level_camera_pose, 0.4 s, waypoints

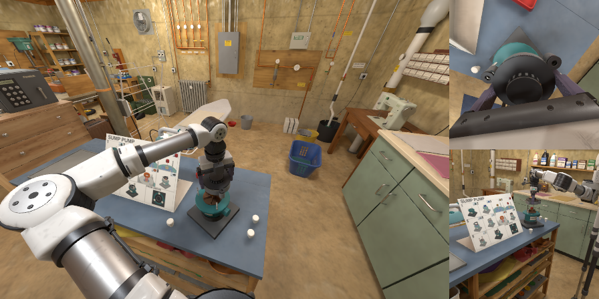R -30 432 403, 1 100 0, 94 -1 35, 105. Base. Camera 628, 0 57 82, 100 0 0
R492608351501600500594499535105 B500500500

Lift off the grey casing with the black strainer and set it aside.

R523612366501600500594499535096
